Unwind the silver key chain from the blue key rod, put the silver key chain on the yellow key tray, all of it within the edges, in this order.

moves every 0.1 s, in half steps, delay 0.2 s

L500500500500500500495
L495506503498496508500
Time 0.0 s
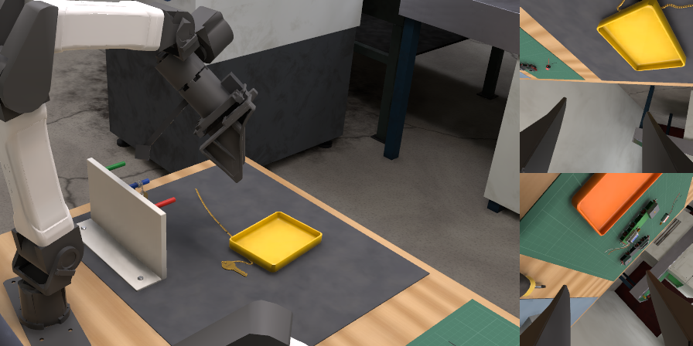C529 R571647345540560569461444573075 L501634494575564487508511599075

L488514507497490518494
L481520511493484527500
L481520511490484531494
L478520510490482534500
L476520510491482536495
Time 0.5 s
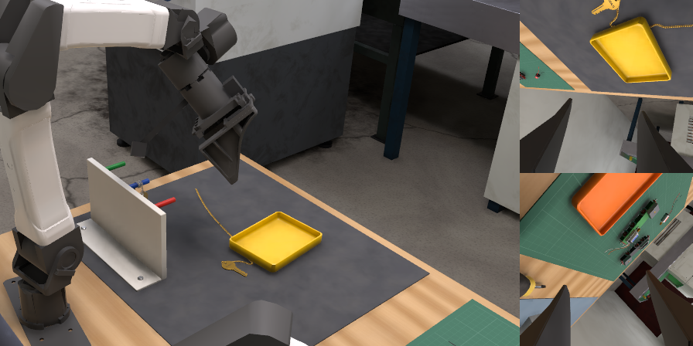C529 R571647345540560569461444573075 L498638495566574490497515599059

L476522510491482536500
L476522510491482536494
L475520508491482536500
L474520506491482536497
L472520507491482536500
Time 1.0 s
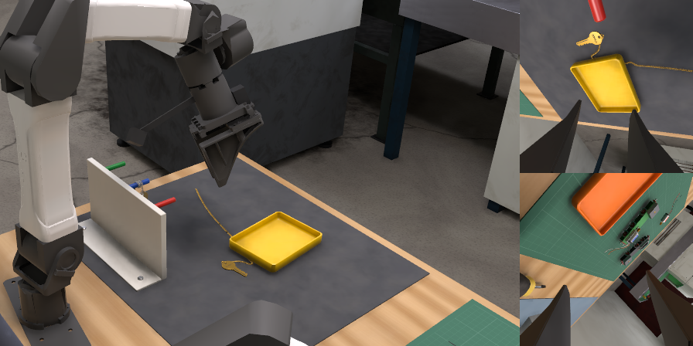C529 R571647345540560569461444573075 L492643498544589493478518596048

L471520506491482533497
L469520507491482533500
L468520505491482536497
L468518505491482536500
L468518505491482536497
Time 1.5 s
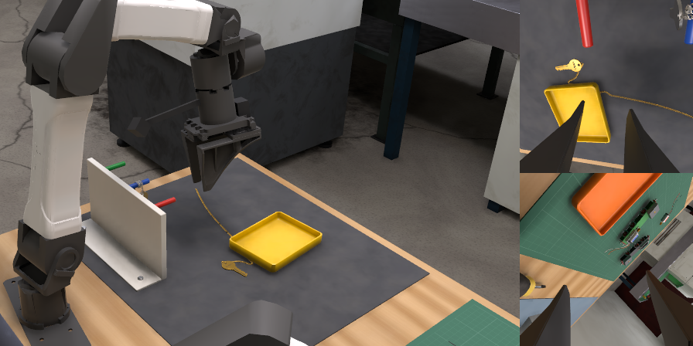C529 R571647345540560569461444573075 L485648499519598491459516590039

L468516505491482536500
L466518506491482536497
L465518504492482535500
L463518503491482536497
L463514503491482533500
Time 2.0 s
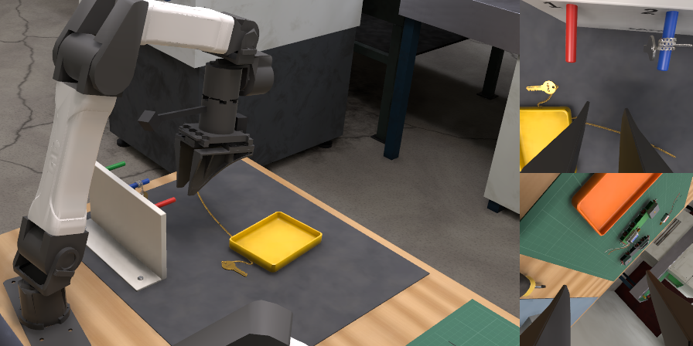C529 R571647345540560569461444573075 L478653500493599486443508582033

L465512504493482532500
L474508504494486525500
hold
hold
L489494493
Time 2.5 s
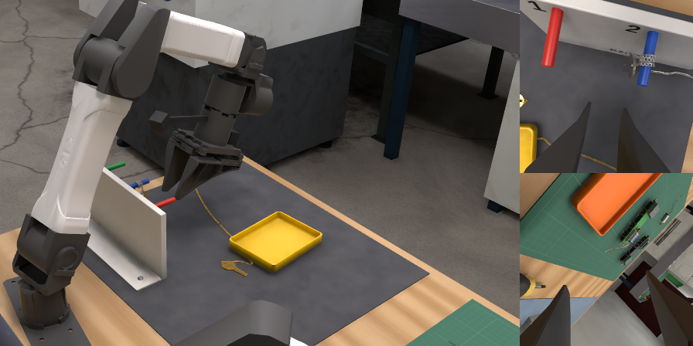C529 R571647345540560569461444573075 L472657502477595481433500575030

hold
L484500493494498510500
L481508491489498513497
L475518489486500515500
L472522488483500519500
L470524485482500520500
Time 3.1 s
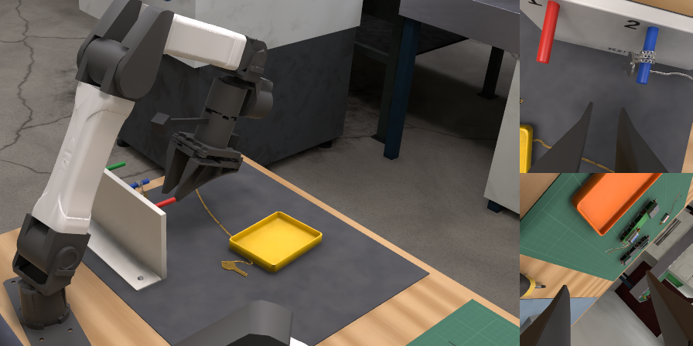C529 R571647345540560569461444573075 L472659502475594478433499574027

L469524483480502521496
L466522481478502522500
L463520477476502523500
L461516474476502523500
L458508469477502520500
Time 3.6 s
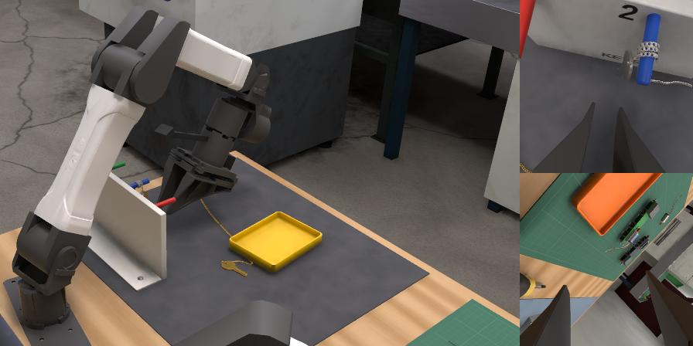C529 R571647345540560569461444573075 L468666501465589470433499575023

L460500468481502518500
L466496469483502515500
L471494475
hold
hold
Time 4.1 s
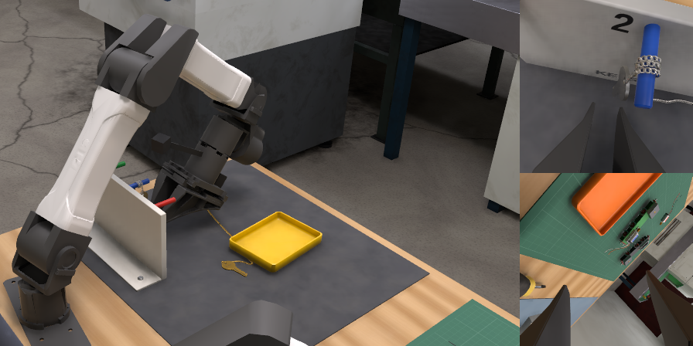C529 R571647345540560569461444573075 L463669497459584464434500575023

hold
L481488488
L477486485
L475484482
L477480485
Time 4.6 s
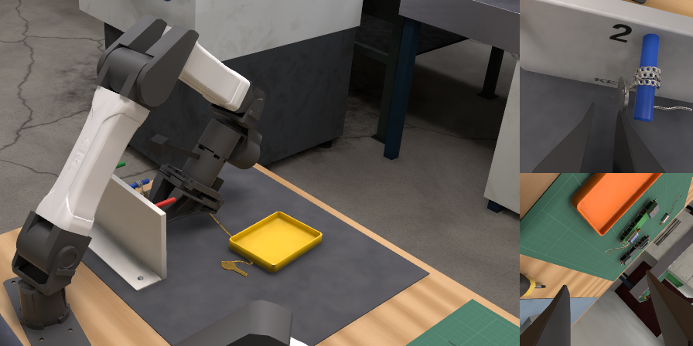C529 R571647345540560569461444573075 L462670496458583462434500575023

L479478487
L481480491
L484486493
hold
L491490496
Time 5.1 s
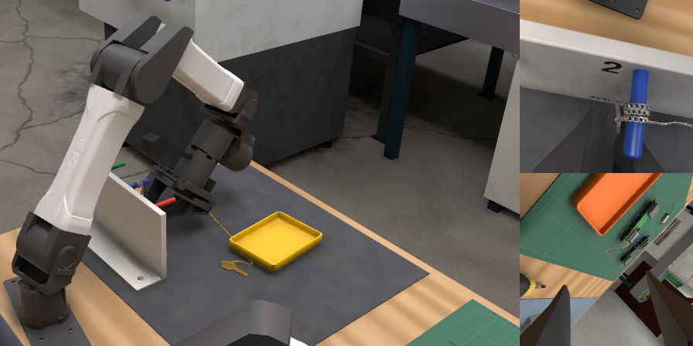C529 R571647345540560569461444573075 L459668494457581461434501575023

hold
L493490500499502503477
hold
L493490500
hold
L496492500502502499500
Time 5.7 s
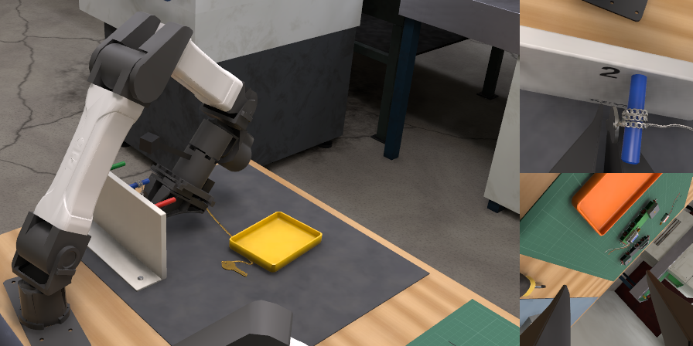C529 R571647345540560569461444573075 L458668493457581461434501575001

L510498506510502494500
L527504510521502485500
L538496510529502478500
L547484505536502474500
L545468501537500472500
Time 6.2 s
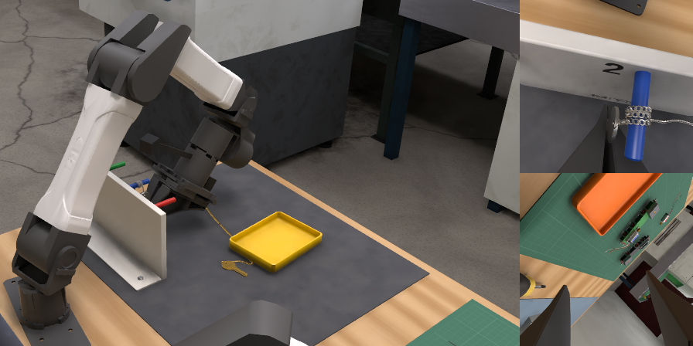C529 R571647345540560569461444573075 L461668494461586467434499576001

L537454497535500473500
L523440496533500474500
L511432498530500473500
L492428510525498476500
L475432521519498482500
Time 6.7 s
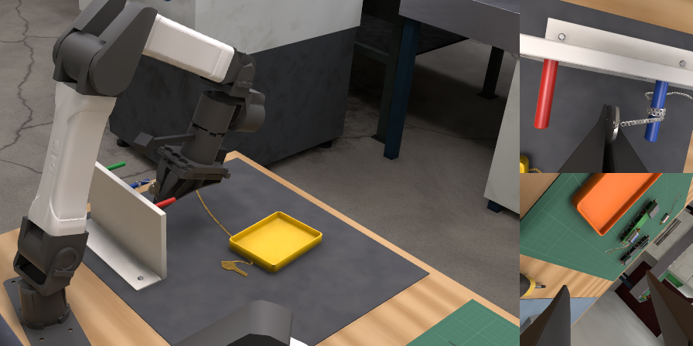C529 R571647345540560569461444573075 L468656494478597492435492576001

L458456539513498490500
L451484559
L455524566
L453558581
L463592587
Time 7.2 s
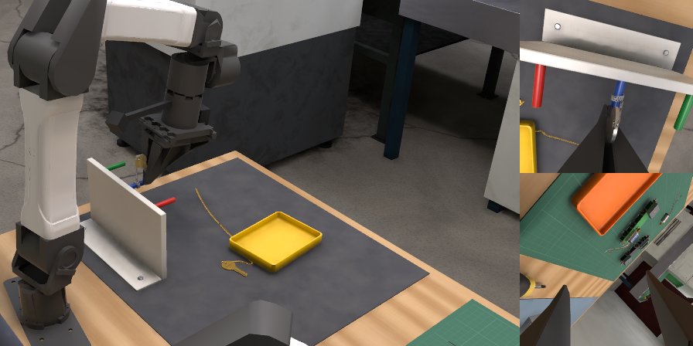C529 R571647345540560569461444573075 L464647499493600499433496574001

L475614587
L491608572
L508600553
L520566523530508524500
L533498478
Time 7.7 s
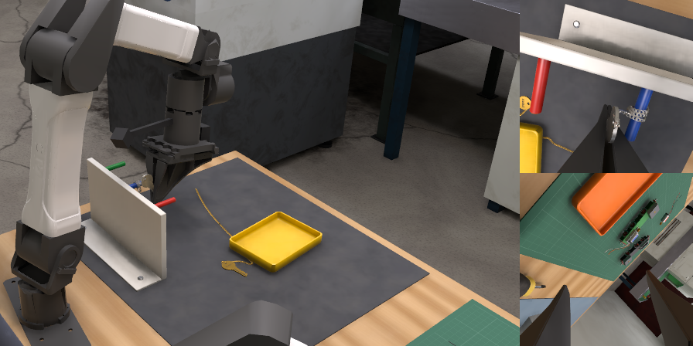C529 R571647345540560569461444573075 L468662500497600494431502573001

L523444472
L501410478
L484390493
L470386504
L453402523
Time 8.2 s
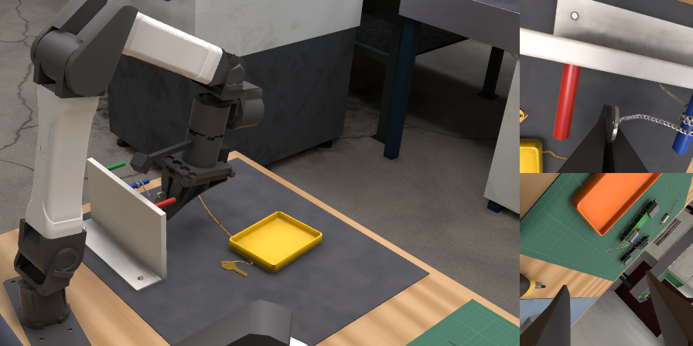C529 R571647345540560569461444573075 L472657494489599500434492574001

L440426540
L437470555
L445512560
L464556554
L485590541
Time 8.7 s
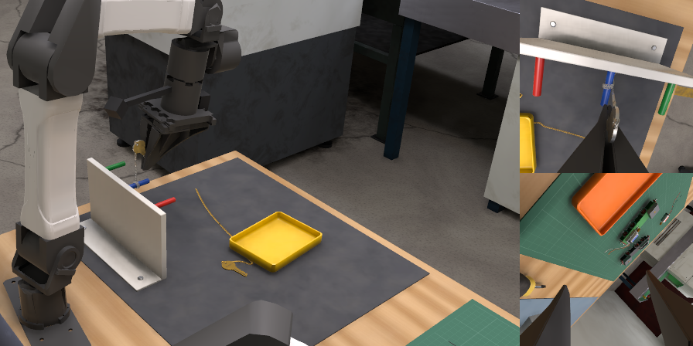C529 R571647345540560569461444573075 L462642501489599504434490574001

L503608524
L519604512
L538588489
L555566463
L558528440
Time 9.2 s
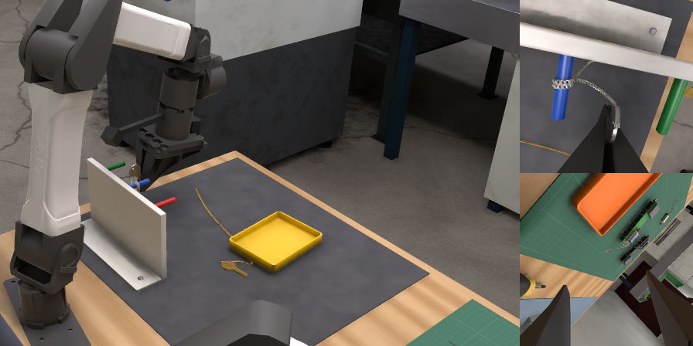C529 R571647345540560569461444573075 L461662510490599504434490574001

L548490428
L523450436
L498416450
L489394469503500498500
L488386488508500493500
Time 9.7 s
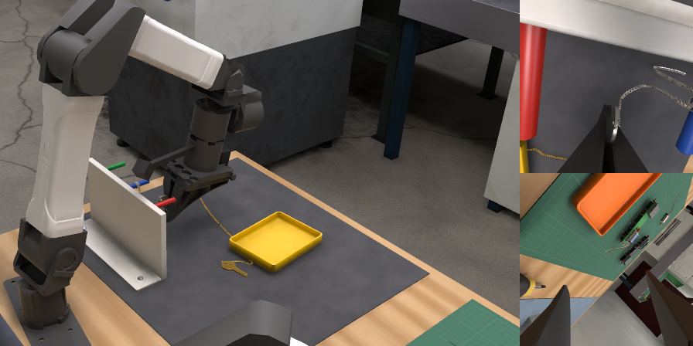C529 R571647345540560569461444573075 L472662496488599503434490574001

L480388502509500492500
L469394514511500491500
L454412541516500491500
L449430563517500490500
L460448563517500493500
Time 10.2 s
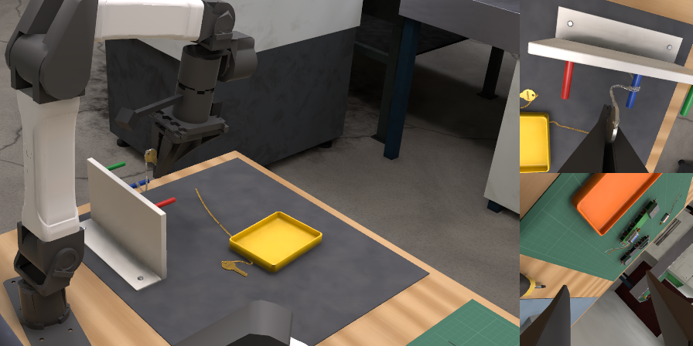C529 R571647345540560569461444573075 L467638496493599508433489574001

L477460548513500495500
L488474528
hold
L493496504499500503500
hold
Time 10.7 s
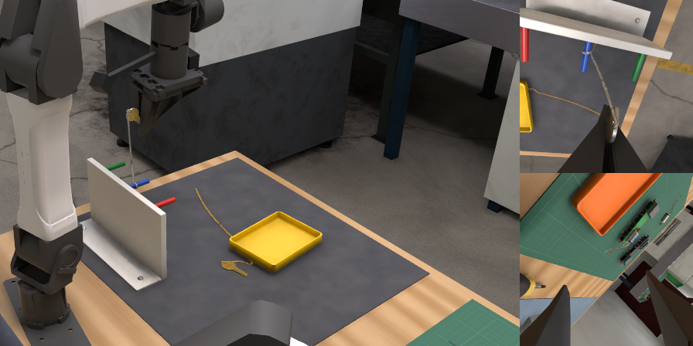C529 R571647345540560569461444573075 L461628508499598518433486572001

hold
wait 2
L492518502494500506500
L490538506489500509500
L487566510480502514500
L486584515477502516500
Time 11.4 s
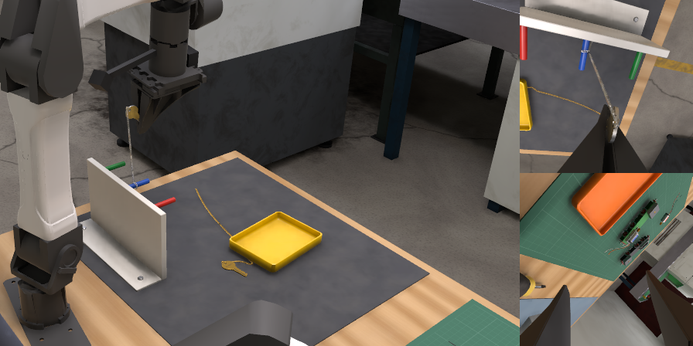C529 R571647345540560569461444573075 L461630508498598517433486572001

L491596517482502513500
L497598518488502507500
L504598514
L509596511
L519590501
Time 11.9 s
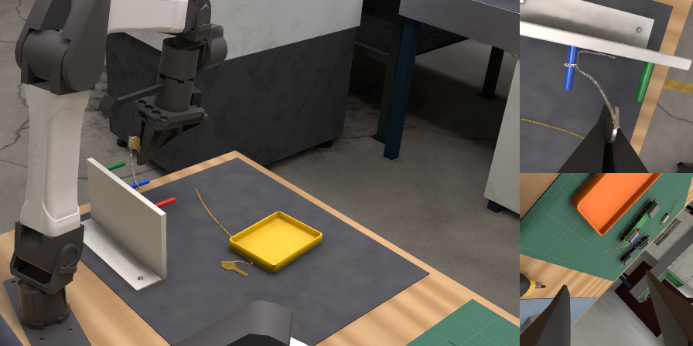C529 R571647345540560569461444573075 L460650512490599505434490575001

L528578488
L540560469
L546538457
L545512446
L537486444
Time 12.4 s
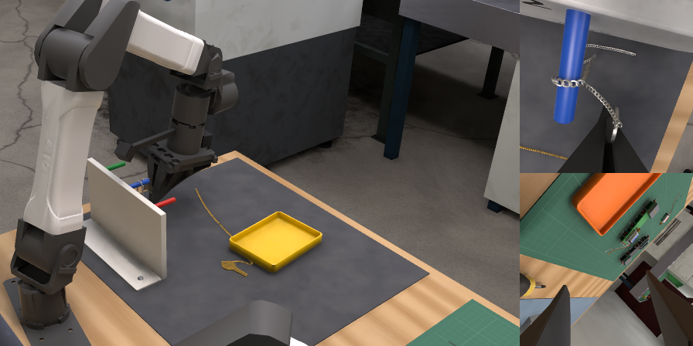C529 R571647345540560569461444573075 L465666511490599505435490575001

L522458447
L510430457
L502410476503500498500
L499398491508500493500
L495390499512500488500
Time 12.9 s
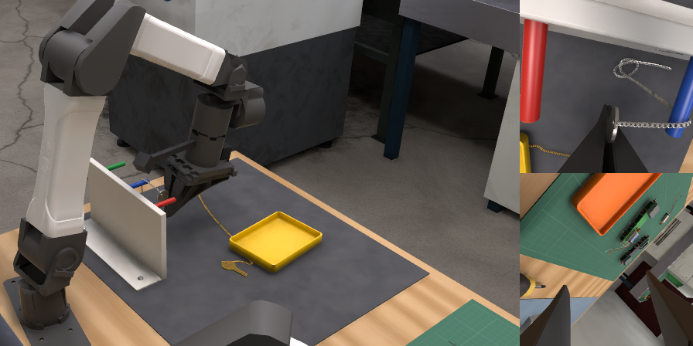C529 R571647345540560569461444573075 L472660498487599503435490575001

L491386505515500486500
L487388513517500485500
L482392520520500483500
L477396528527500482500
L475402533532500479500
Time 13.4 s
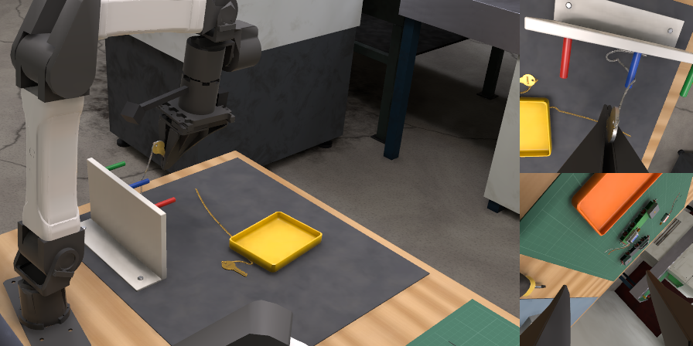C529 R571647345540560569461444573075 L471635500497599513434488574001

L474412543532500483500
L475420547530498487500
L478436545523498491500
L481452534518498494500
L486472520511500498500
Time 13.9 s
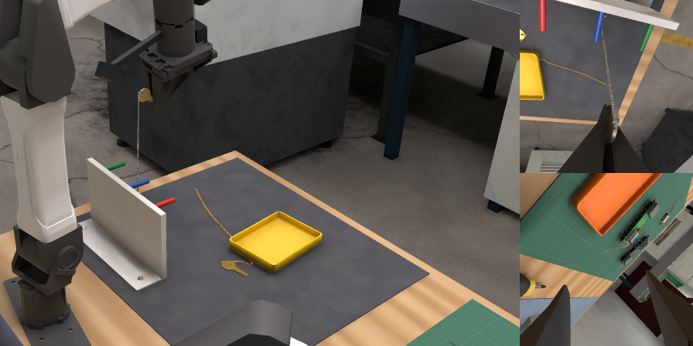C529 R571647345540560569461444573075 L467615510511593535431482570001

L492486510
hold
hold
hold
hold
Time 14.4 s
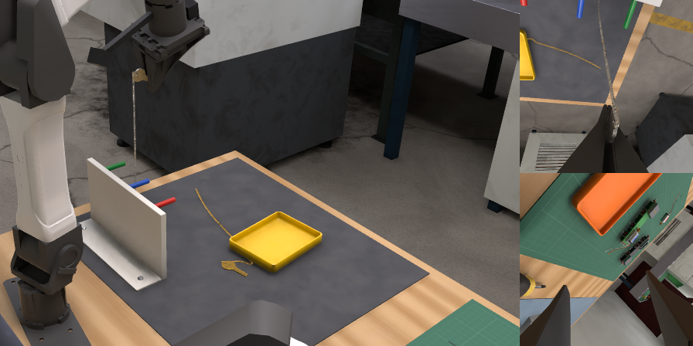C529 R571647345540560569461444573075 L466611513513591540431479569001

hold
hold
hold
hold
hold
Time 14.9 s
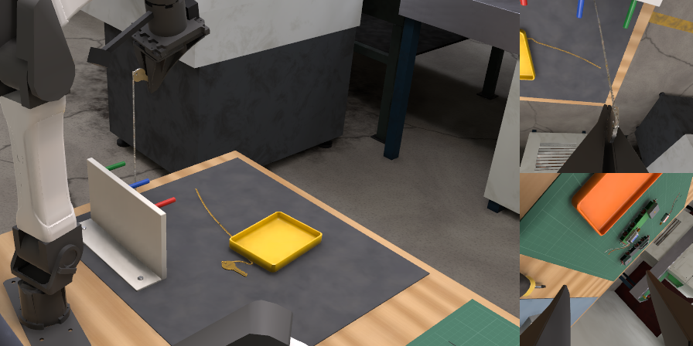C529 R571647345540560569461444573075 L466611513513591540431479569001

hold
hold
L503486510502496496500
L513476518506494490500
L528464523506492483500
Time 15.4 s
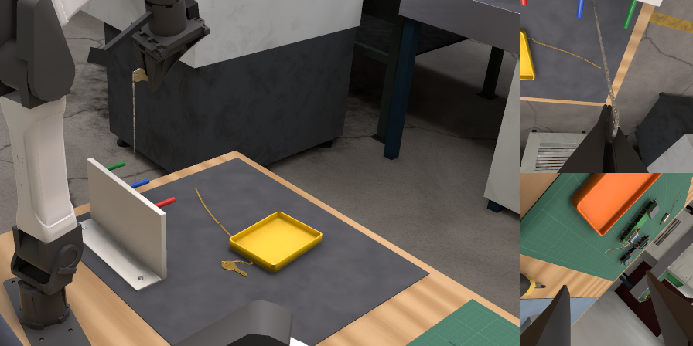C529 R571647345540560569461444573075 L466611513513591540431479569001

L541458527505490476500
L558454528502488468500
L570458521499488466500
L587464509493488465500
L602474496490490467500
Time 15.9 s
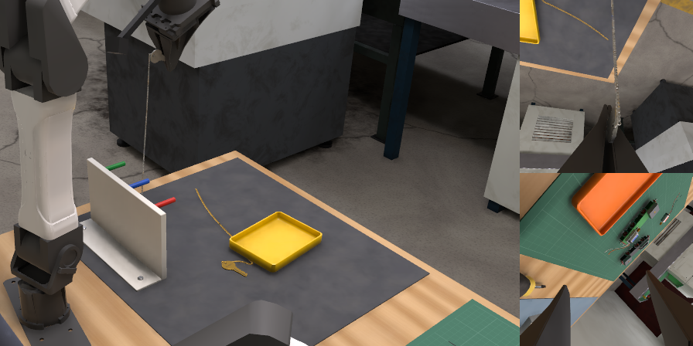C529 R571647345540560569461444573075 L476601520527584547423490563001

L613488482484494470500
L613496475482494473500
L611500476483494475500
L610502475486496476500
L606504475489496477500
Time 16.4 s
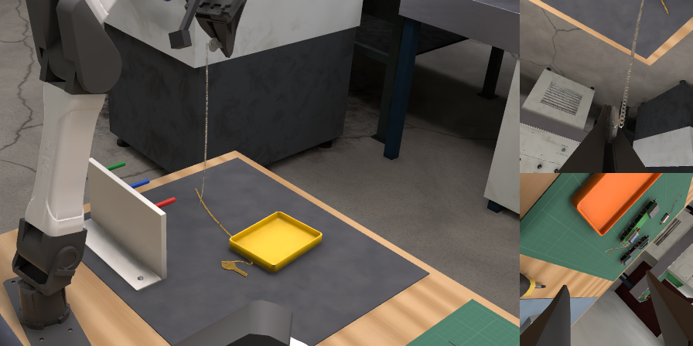C529 R571647345540560569461444573075 L501596519545578544418516556001

L600500476491496477500
L586496480495498480500
L570496484497498483500
L556496488496498486500
L543500494497498490500
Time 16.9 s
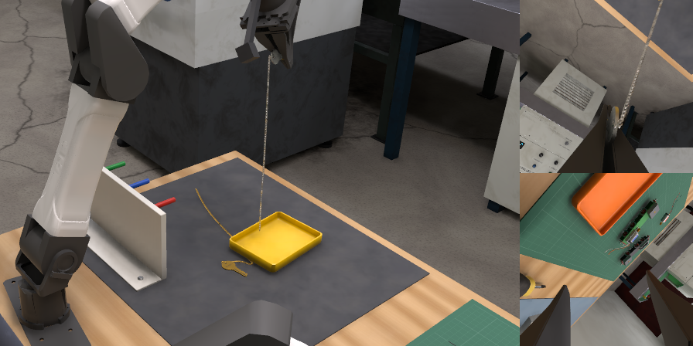C529 R571647345540560569461444573075 L522597513556573540420533551001

L527502498
hold
L511500503
hold
hold
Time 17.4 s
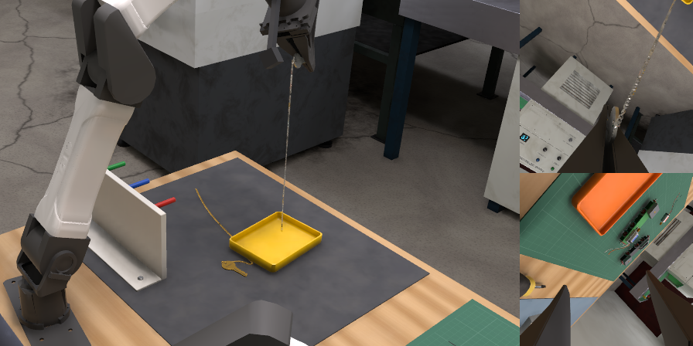C529 R571647345540560569461444573075 L528596511559571539422538549001

hold
hold
hold
hold
hold
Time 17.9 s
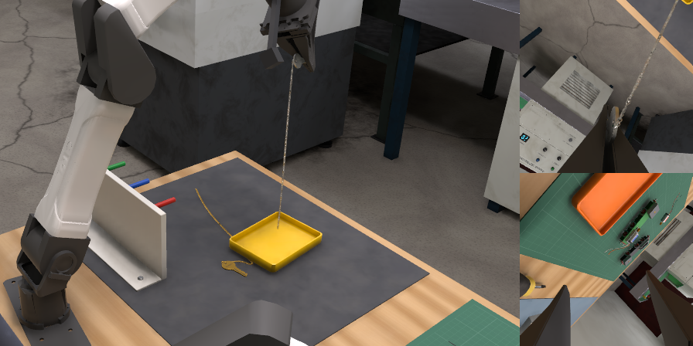C529 R571647345540560569461444573075 L528596511559571539422538549001

hold
hold
hold
L508514502498500504500
L507532500492500510500
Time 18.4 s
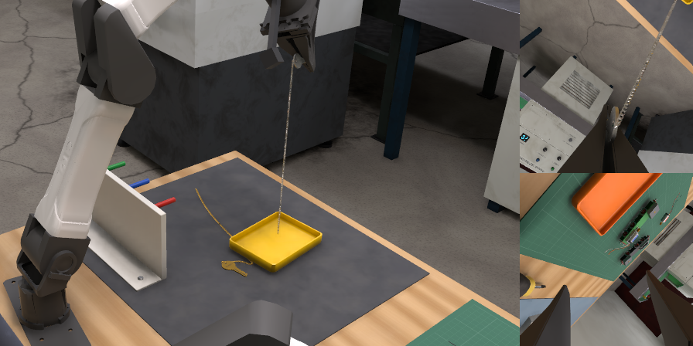C529 R571647345540560569461444573075 L528596511559571539422538549001

L502554496485500518500
L498570492480500526500
L495578491478500529500
L495582491479500527500
L498588492486500520500
